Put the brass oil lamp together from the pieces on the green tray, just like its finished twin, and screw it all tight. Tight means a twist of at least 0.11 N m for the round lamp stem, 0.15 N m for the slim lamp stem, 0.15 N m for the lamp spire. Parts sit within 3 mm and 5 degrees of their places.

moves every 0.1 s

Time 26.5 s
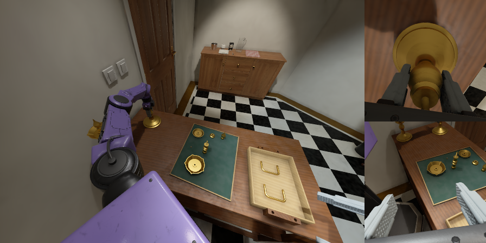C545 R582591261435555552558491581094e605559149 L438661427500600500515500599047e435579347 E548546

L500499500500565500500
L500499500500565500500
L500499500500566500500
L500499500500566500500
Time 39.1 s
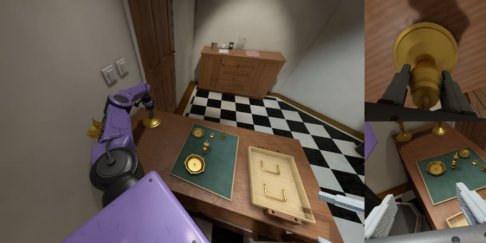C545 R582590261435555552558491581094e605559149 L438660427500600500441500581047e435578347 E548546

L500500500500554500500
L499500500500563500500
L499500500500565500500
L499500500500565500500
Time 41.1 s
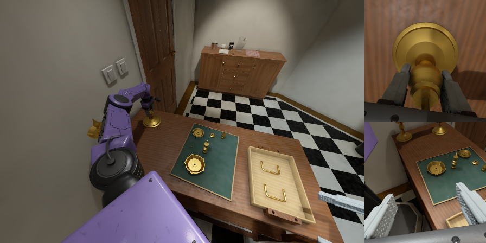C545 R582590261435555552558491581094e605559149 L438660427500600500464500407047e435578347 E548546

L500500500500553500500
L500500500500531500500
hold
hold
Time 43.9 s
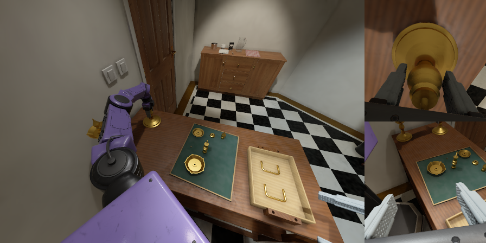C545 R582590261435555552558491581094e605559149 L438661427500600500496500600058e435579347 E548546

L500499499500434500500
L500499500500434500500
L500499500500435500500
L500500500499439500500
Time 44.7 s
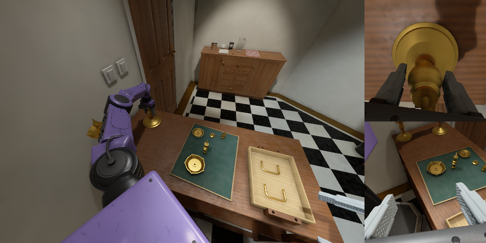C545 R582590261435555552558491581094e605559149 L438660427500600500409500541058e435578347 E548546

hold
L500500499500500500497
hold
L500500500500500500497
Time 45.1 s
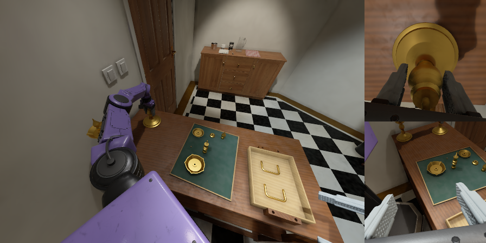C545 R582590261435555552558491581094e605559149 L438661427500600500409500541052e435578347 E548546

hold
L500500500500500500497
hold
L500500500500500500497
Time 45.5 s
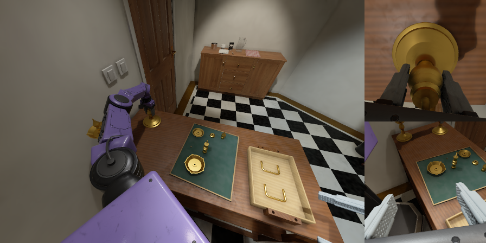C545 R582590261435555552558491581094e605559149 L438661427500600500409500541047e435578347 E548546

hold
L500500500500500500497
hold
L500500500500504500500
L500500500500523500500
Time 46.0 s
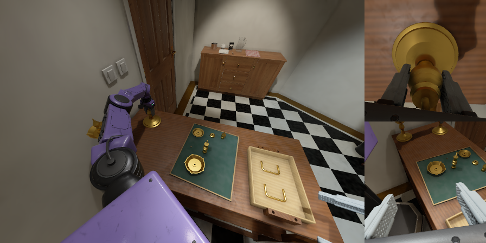C545 R582590261435555552558491581094e605559149 L438661427500600500410500544047e435578347 E548546

L500500500500545500500
L500500500500560500500
L500500500500565500500
L500500500500565500500
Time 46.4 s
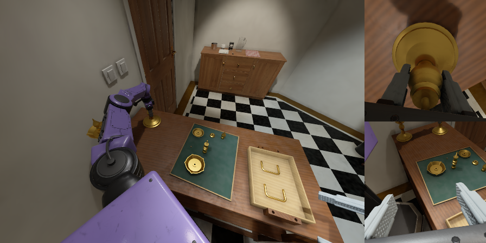C545 R582590261435555552558491581094e605559149 L438661427500600500464500593047e435578347 E548546

L499500500500565500500
L499500500500565500500
L499500500500566500500
L500500500500566500500
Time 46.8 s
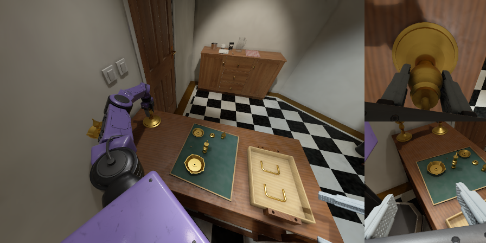C545 R582590261435555552558491581094e605559149 L438661427500600500545500589047e435578347 E548546

L500500500500565500500
L500500500500565500500
L500500500500565500500
L500500500500566500500
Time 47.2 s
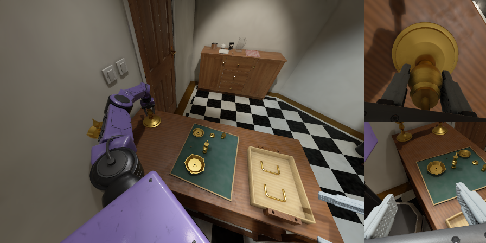C545 R582590261435555552558491581094e605559149 L438661426500600500596500526047e436578347 E548546

L500500500500565500500
L500500500500565500500
L500500500501565500500
L500500500501566500500
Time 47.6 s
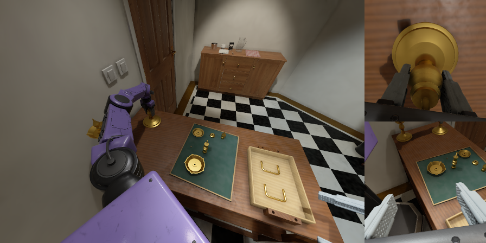C545 R582590261435555552558491581094e605559149 L438661426500600500584500446047e436578347 E548546

L500500500500566500500
L500500500500565500500
L500500500500565500500
L500500500500565500500
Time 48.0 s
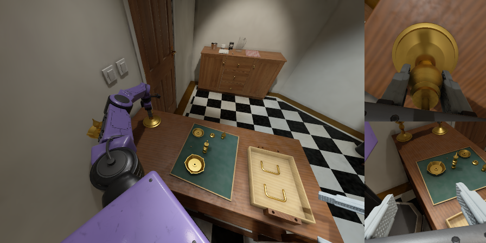C545 R582590261435555552558491581094e605559149 L438661427500600500516500401047e435578347 E548546

L500500500500562500500
L500500500500543500500
hold
hold
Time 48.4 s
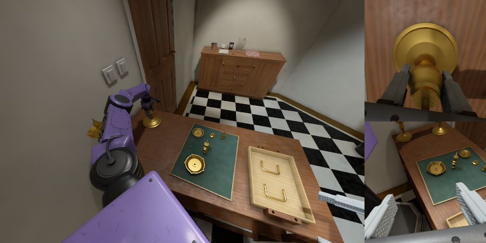C545 R582590261435555552558491581094e605559149 L438661427500600500470500405048e436578347 E548546

hold
hold
L500500500500501500514
L500500500500501500511
hold
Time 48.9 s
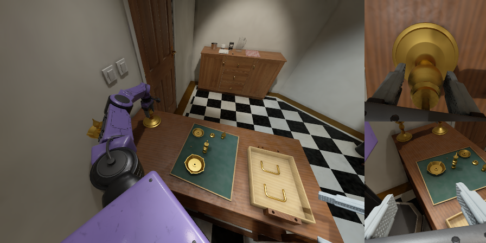C545 R582590261435555552558491581094e605559149 L438661427500600500469500405058e436578347 E548546

hold
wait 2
L500497500500500500536
L500493500
L500487500
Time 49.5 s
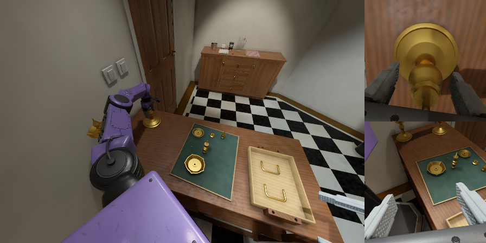C546 R582590261435555552558491581094e605559149 L438660427500600500469500405094e435578347 E548546

L500482500
L500476499
L500472499
L501468499
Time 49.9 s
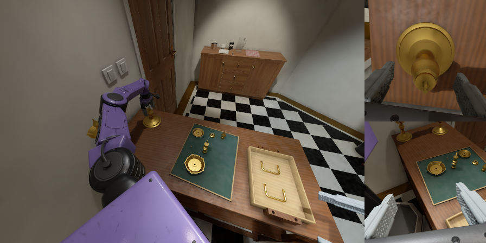C545 R582590261435555552558491581094e605559149 L438652427500600500469500405094e431575346 E548546

L503467499500499500500
L507468498502497499500
L512472495503494498500
L520479492505491496500
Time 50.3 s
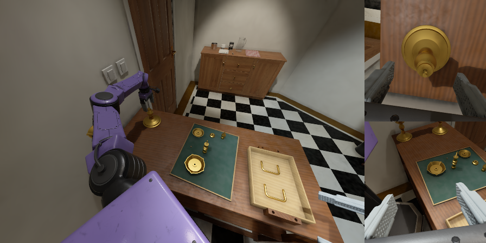C546 R582590261435555552558491581094e605559149 L439641426501600502471502404094e426572343 E548546

L527485489506488495500
L535492486508485494500
L540497484508483492500
L545502481509482491500
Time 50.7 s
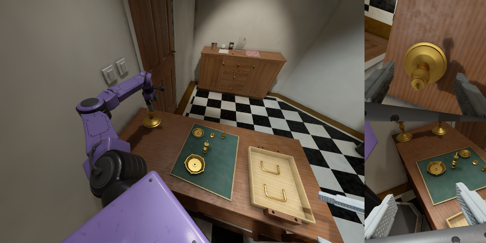C545 R582590261435555552558491581094e605559149 L452636421507599513490513401094e417576336 E548546

L547506480509481490500e483507486
L549511478509481489500
L549514478508481488500
L549517478508482487500
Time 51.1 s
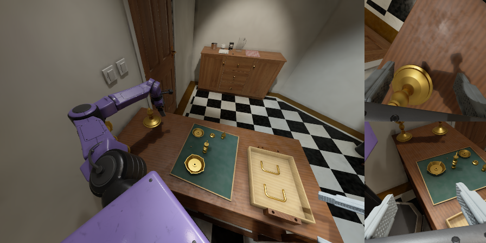C545 R582590261435555552558491581094e605559149 L470639414515595527517524404094e412578332 E548546

L549518478507482486500
L549520478507482485500
L548521478506482485500
L548522478506483485500
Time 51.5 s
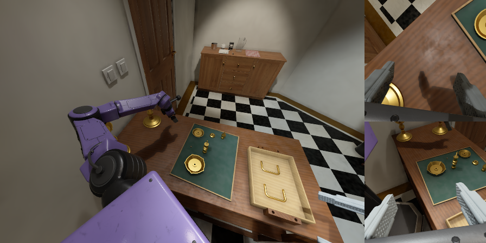C545 R582590261435555552558491581094e605559149 L487646406523589540543528414094e412579331 E548546

L548522479506484484500
L547523480506484483500
L546525481506484483500
L545525483505485483500
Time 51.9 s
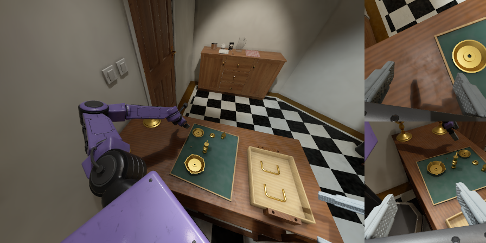C545 R582590261435555552558491581094e605559149 L505654399530580553565523428094e418577338 E548546

L544525484505486482500
Re500501500 L540523486504487483500e541499523
L536521488504488484500
L530517492503490486500
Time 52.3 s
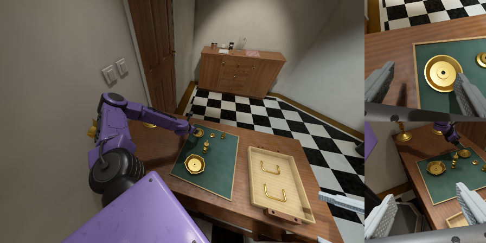C545 R582590261435555552558491581094e605559149 L520662393536569563580511442094e433575346 E548546

L524514494502492487500
L517510496502494490500
L511507497501496493500
hold
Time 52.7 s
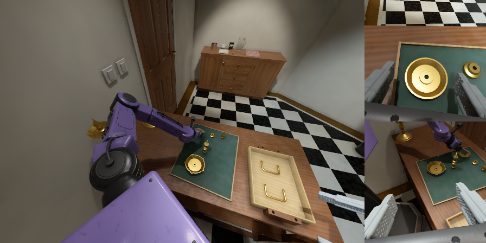C545 R582590261435555552558491581094e605559149 L527667391539562567586501449094e442578349 E548546

L502501499
hold
hold
Re500495500 L502503503e507497501
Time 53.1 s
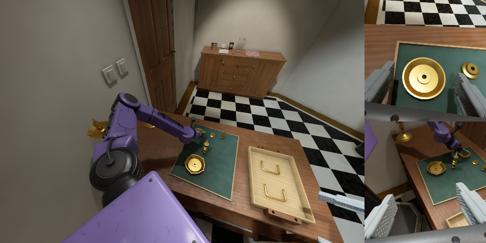C545 R582590261435555552558491581094e605559149 L528667391540562568586500449094e442578350 E548546

L504505506
L507510509
L508515510
L507517509
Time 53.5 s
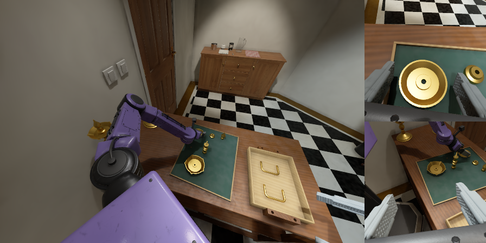C545 R582591261435555552558491581094e605559149 L531673395540562568586500449094e447580351 E548546

L505516506
L502511503
L500506501
L500502500
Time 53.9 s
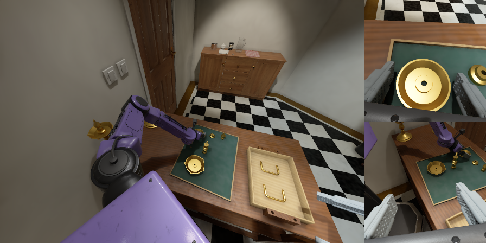C545 R582591261435555552558491581094e605559149 L531676396540562568586500449094e451582351 E548546

hold
L500501500500500500500
hold
hold
L500501500500500500460
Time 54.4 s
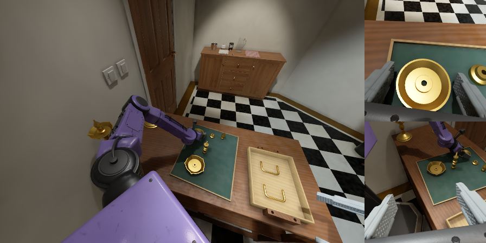C545 R582591261435555552558491581094e605559150 L531676396540562568586500449094e451583351 E548546

L500501500500500500460
L500501500499500500460
L500501500499500500490
L500501500499500499490
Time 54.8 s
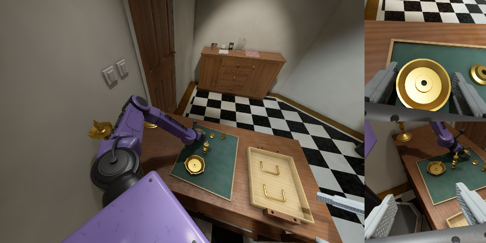C545 R582591261435555552558491581094e605559150 L531676396540562568586501449084e451582351 E548546

L500501500500500499490
hold
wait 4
L500499500
L500495500
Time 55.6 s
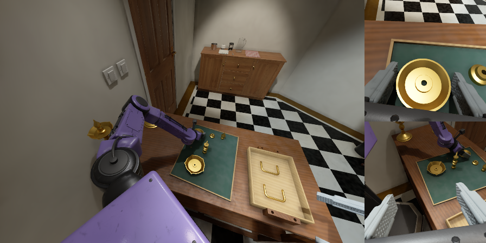C545 R582591261435555552558491581094e605559150 L531676396540561568586500449084e451583351 E548546

L499488501499499500500
L497479501499497500500
L490469503499492501500
L482461505498487501500
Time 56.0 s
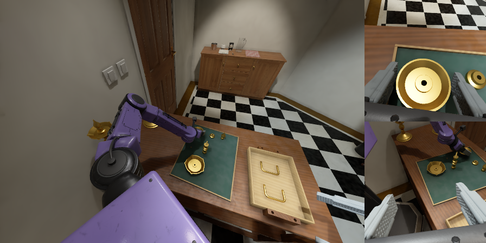C546 R582591261435555552558491581094e605559149 L530670396537563569588500453084e448579351 E548546

L470456509497483501500
L459455512497480501500
L448457515497477501500
L440460517498476501500
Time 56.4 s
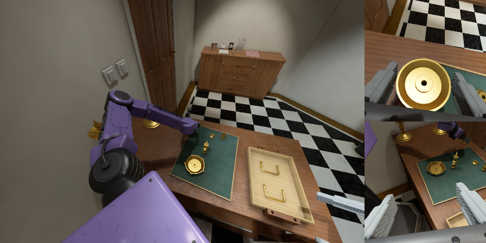C545 R582591261435555552558491581094e605559149 L516654400519566573597499475084e435574347 E548546

L434465519499476501500
L431469520500476501500
L428475520500476501500
L427480520501476501500
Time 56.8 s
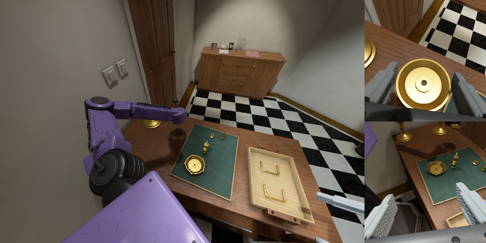C545 R582591261435555552558491581094e605559149 L492642407497567574600500505084e420576339 E548546

L427485520502476501500
L429489519504476502500
L438493517504478502500
L449497513504481502500
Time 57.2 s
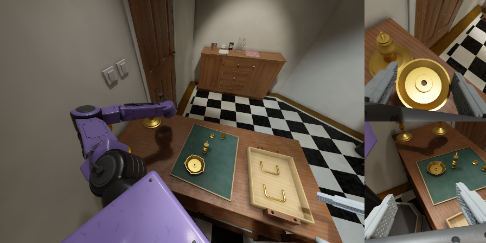C545 R582591261435555552558491581094e605559149 L469638413477565573595500530084e412580331 E548546

L464498509503486501500
L477499506503490501500
L489499503
L496500501
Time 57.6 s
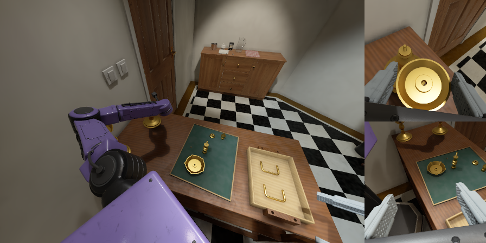C546 R582591261435555552558491581094e605559149 L457637416464562570589500546084e411580330 E548546

hold
hold
L493499504
L485500509
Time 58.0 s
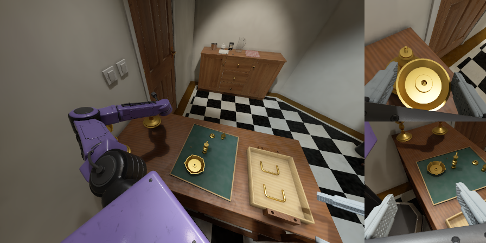C545 R582591261435555552558491581094e605559149 L455638417463562570589500546084e411580330 E548546

L473500516
L465500521e492502491
L462500523
L464500521
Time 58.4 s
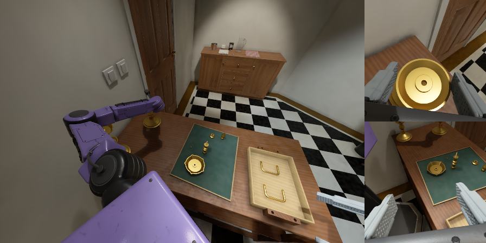C546 R582591261435555552558491581094e605559149 L442638425463562570589500546084e408581327 E548546

L474501516
L483502510
L493504504
L498505501
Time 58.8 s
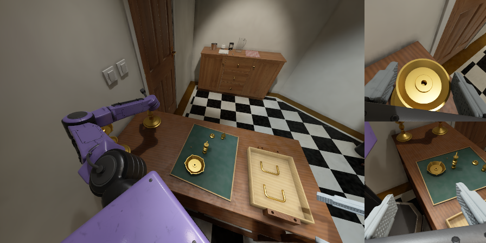C546 R582591261435555552558491581094e605559149 L436639429463562570589500546084e407582326 E548546

L500507500
L500507500
L500507499
L500505499
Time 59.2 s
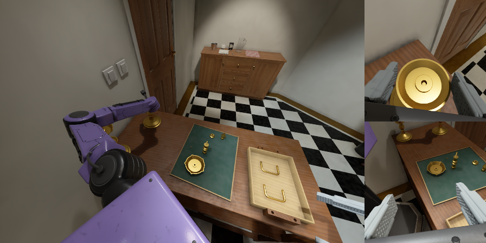C546 R582591261435555552558491581094e605559149 L436642429463561570589500546084e408582327 E548546

hold
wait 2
L500501500
L500504500
L500506500
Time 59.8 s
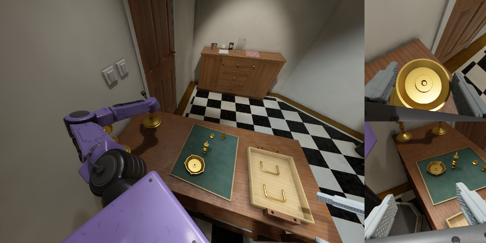C545 R582591261435555552558491581094e605559149 L436643429463562570589500546084e408582327 E548546

L500507499
L500506500
hold
L500501500
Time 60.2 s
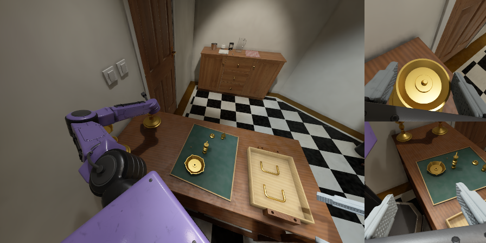C545 R582591261435555552558491581094e605559149 L436645429463561570589500546084e409582328 E548546

hold
hold
L500501499500500500514
hold
hold
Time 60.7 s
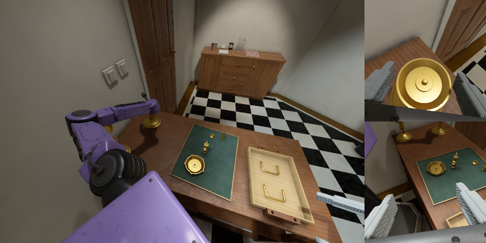C545 R582591261435555552558491581094e605559149 L436646429463561570589500546094e409582328 E548546

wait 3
L501497498
L503493494
L506487488
L510481483
